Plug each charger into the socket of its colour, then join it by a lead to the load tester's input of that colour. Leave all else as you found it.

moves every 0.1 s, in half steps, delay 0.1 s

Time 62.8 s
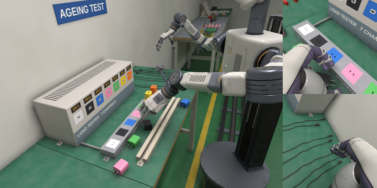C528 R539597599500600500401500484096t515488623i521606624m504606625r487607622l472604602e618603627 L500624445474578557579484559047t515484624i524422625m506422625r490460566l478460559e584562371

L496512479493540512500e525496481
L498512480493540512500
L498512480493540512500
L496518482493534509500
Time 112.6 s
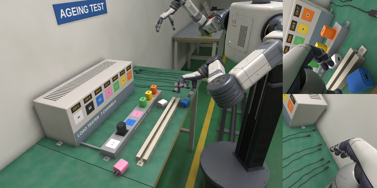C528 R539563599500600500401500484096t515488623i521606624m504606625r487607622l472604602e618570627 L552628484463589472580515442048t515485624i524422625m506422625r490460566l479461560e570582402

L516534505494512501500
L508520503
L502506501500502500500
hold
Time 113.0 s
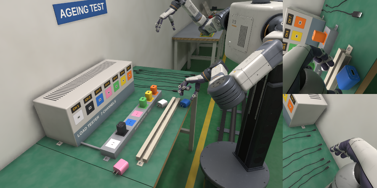C528 R539563599500600500401500484096t515488623i521606624m504606625r487607622l472604602e618570627 L555633485460587473575514435048t515485624i524422625m506422625r490460566l479461560e570584402

hold
L499516502
L499534502501500498500
L499544502
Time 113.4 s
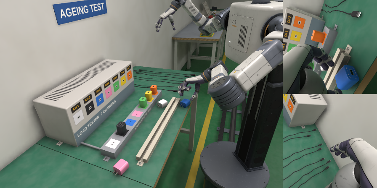C528 R539563599500600500401500484096t515488623i521606624m504606625r487607622l472604602e618570627 L555635485460587473575514435048t515485624i524422625m506422625r490460566l479461560e571584402

L499540502e505510504
L498532503
L498524503
hold
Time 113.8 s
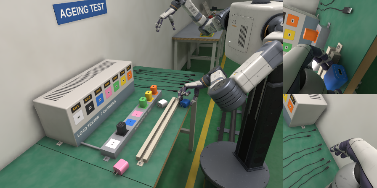C528 R539563599500600500401500484096t515488623i521606624m504606625r487607622l472604602e618570627 L555642486460588473575514435048t515485624i524422625m506422625r490460566l479461560e572586403

hold
hold
Lt500496500i500505500m500505500
hold
Lt500496500
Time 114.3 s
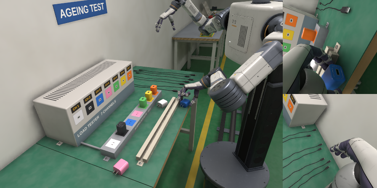C528 R539563599500600500401500484096t515488623i521606624m504606625r487607622l472604602e618570627 L555643486460588473575514435044t515483624i524424625m506424625r490460566l479461560e572587403

L500502500t500496500i500504500m500499500
Lt500496500i500504500
Lt500499500i500504500
L500500500t501494499i500502500m500504500
Lt502482496i499508498m500510498r500500497l500500498
Lt503471492i498513497m500515496
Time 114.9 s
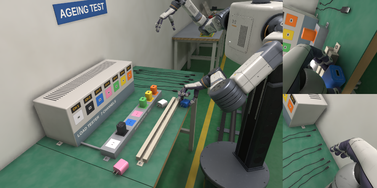C528 R539563599500600500401500484096t515488623i521606624m504606625r487607622l472604602e618570627 L555643486460588473575514435038t515480625i524428626m506425625r490460566l479461560e572587403

Lt503470490i498515496m500514495r500500497l501500497
Lt503469490i498517496m499515495r500500497
Lr500500497l501499498
Lr500500497l500500498
Lr500500497l500500498
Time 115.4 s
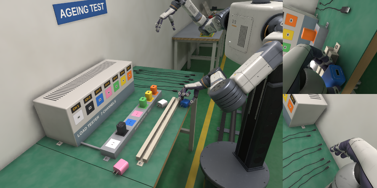C528 R539563599500600500401500484096t515488623i521606624m504606625r487607622l472604602e618570627 L555643486460588473575514435034t515477624i523428625m506428625r490460561l479460556e572587403

L500498500
L501482498t502470490r500499497l500499498
L501460496
L496442489506496502500
L486436482513490503500r499499499l500499498e499474472
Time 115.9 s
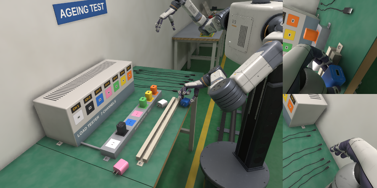C528 R539563599500600500401500484096t515488623i521606624m504606625r487607622l472604602e618570627 L555640485460588473575514435034t515478624i523429625m506428625r490459558l479459553e572586402

L471452472522482504500e511482460
L458474470528476507500e521492453
L452490467531474506500r500499499
L449492468532472507500
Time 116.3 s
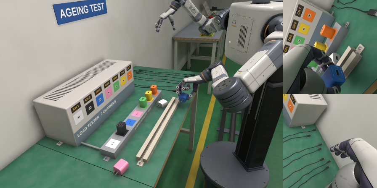C528 R539563599500600500401500484096t515488623i521606624m504606625r487607622l472604602e618570627 L550631481460590481580524445034t515478624i523429625m506428625r490459557l478459551e574583395

L452494467532472507500
L451494469532474507500
L451494469532474507500e527504468
L449494468532474507500e525504474
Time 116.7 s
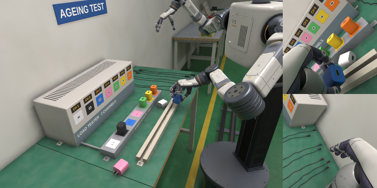C528 R539563599500600500401500484096t515488623i521606624m504606625r487607622l472604602e618570627 L540629475459591493587537468034t515478624i523429625m506428625r490458556l478458551e581584387

L452494467532472507500e524508479
L452494467532472507500e526512483
L452494467532472507500e524512486
L452494467532474507500e521512489
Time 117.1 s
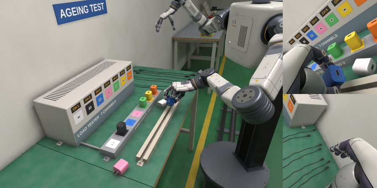C528 R539563599500600500401500484096t515488623i521606624m504606625r487607622l472604602e618570627 L530628470455589505589546493034t515478624i523429625m506428625r490458556l478458551e585586383

L451494469532474507500e519512492
L452496470532474507500e515514497
L451494469532472507500e513514500
L453496469532472507500e512514501
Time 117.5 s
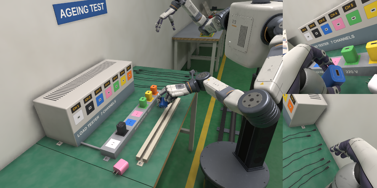C528 R539563599500600500401500484096t515488623i521606624m504606625r487607622l472604602e618570627 L520627464449584516585548520034t515478624i523429625m506428625r490458556l478458551e589588381

L453494469532474507500
L452496470532474507500
L451494469532472507500
L452496470532472507500
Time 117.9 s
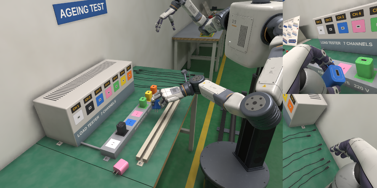C528 R539563599500600500401500484096t515488623i521606624m504606625r487607622l472604602e618570627 L511626458441577524577545545034t515478624i523429625m506428625r490458556l478458551e591591382

L452494470532474507500e497512513
L454496471531474506500
L452494470531472506500
L452496470532472507500
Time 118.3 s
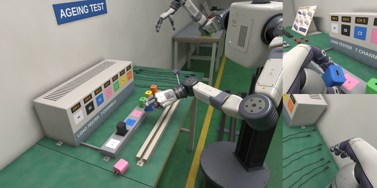C528 R539563599500600500401500484096t515488623i521606624m504606625r487607622l472604602e618570627 L501624452433569528565536567034t515478624i523429625m506428625r490458556l478458551e592594384

L452494470532474507500
L452496470532474507500e490512523
L454496471532472507500e486510525
L453496473531472506500e485510529
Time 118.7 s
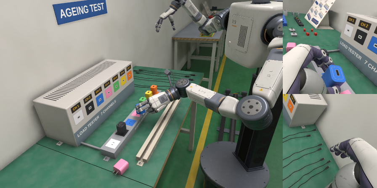C528 R539563599500600500401500484096t515488623i521606624m504606625r487607622l472604602e618570627 L491623446425559529550522584034t515478624i523429625m506428625r490458556l478458551e591597389

L453498473531474506500e487510530
L459504475528476507500
L471520482521482506500
L483532489513490503500t501470490i499517495r500499499
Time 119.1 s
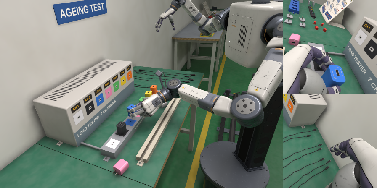C528 R539563599500600500401500484096t515488623i521606624m504606625r487607622l472604602e618570627 L482623441417550527533505594034t515478624i523429625m506428625r490458556l478458551e588599394

L492528494e508518516
hold
hold
hold
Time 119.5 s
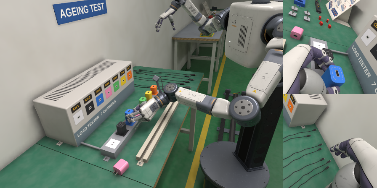C528 R539563599500600500401500484096t515488623i521606624m504606625r487607622l472604602e618570627 L479627439416547526529500596034t513478624i524429625m506428625r490457556l478458551e589602397

L498504503502498501500
L496508505503498500500t504469490i498516496e505514514
L498512503e510518516
L500512500e511516511
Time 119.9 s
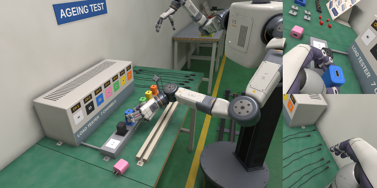C528 R539563599500600500401500484096t515488623i521606624m504606625r487607622l472604602e618570627 L479628440415546526528499596034t513478624i524429625m506428625r490457556l478458551e589603399

L500508500502500501500e507508508
Le503504502
hold
hold
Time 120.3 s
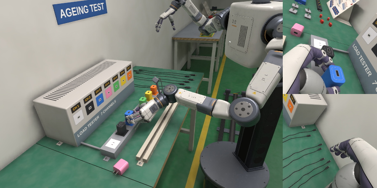C528 R539563599500600500401500484096t515488623i521606624m504606625r487607622l472604602e618570627 L479629440415546526528498596034t513478624i523429625m506428625r490457556l478458551e590605400

L500508500
L500514500t505469490
L500520500
L500524500
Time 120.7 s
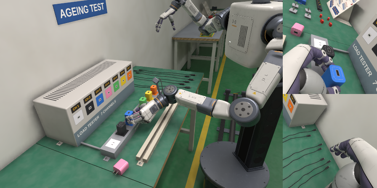C528 R539563599500600500401500484096t515488623i521606624m504606625r487607622l472604602e618570627 L479630440415546526528498596034t515478624i523429625m506428625r490457556l478458551e591605401

hold
hold
hold
L500506500t500484496i499509498m500507498
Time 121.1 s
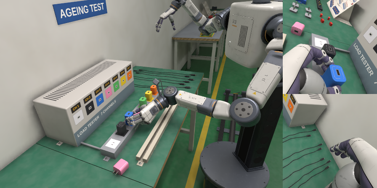C528 R539563599500600500401500484096t515488623i521606624m504606625r487607622l472604602e618570627 L479631440415545526528499596034t516478624i524429625m506428625r490457556l478458551e591606401

L498502499t499500500i500501500m500501500
L498500499t500502500i500498500m500498500
L500498500500500497500t500504500i500496500m500496500
L500484500498500496500t500510500i500489500m500489500r500501502l500501501
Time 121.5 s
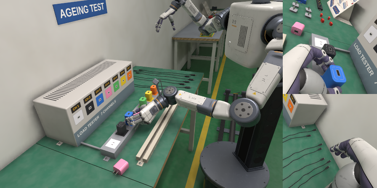C528 R539563599500600500401500484096t515488623i521606624m504606625r487607622l472604602e618570627 L479631439415546526528498596038t516481625i524427625m506427625r490457556l478458551e591606401

L498468499496500492500t500510500m500489500r500502506l501503503
L498464499494500482500t499506500i500494500m500495500r500501504l501502505
L497470500493500474500t499501500r500503504
L496476502491500470500r500501505l500500502e465470503
